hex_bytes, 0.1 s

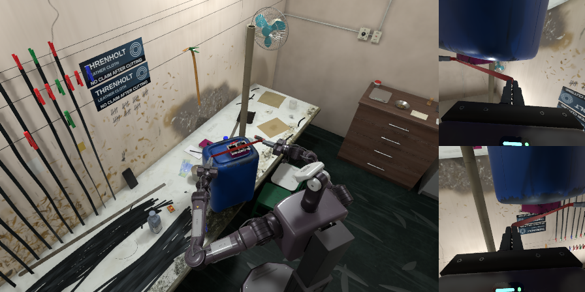R 292 1181 1272, -86 4 50, -50 -3 -86, 2. L -37 1181 1118, 17 4 99, -99 3 17, 2. Base. Camera 1706, 1 69 72, 100 -1 0

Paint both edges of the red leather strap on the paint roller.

7F587584F800800800FF57FE8757B3800800800FFF800800800
